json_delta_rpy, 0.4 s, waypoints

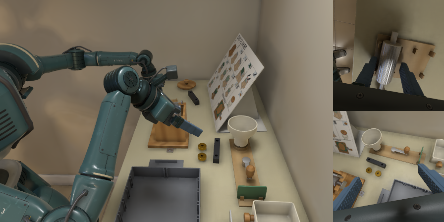R 575 -47 238, 67 23 -70, 31 -95 -1, 110. L 509 453 29, 15 -3 -99, 97 -21 15, 45. Base. Camera 502 -615 618, 4 85 -52, 99 -9 -8

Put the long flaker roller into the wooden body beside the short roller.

{"right": {"position": {"x": 0.0, "y": 0.0, "z": -0.1}}, "left": {"position": {"x": 2.7, "y": -1.3, "z": -5.0}}, "base": {"forward": 0.0, "left": 0.1, "turn_left": 0.0}}
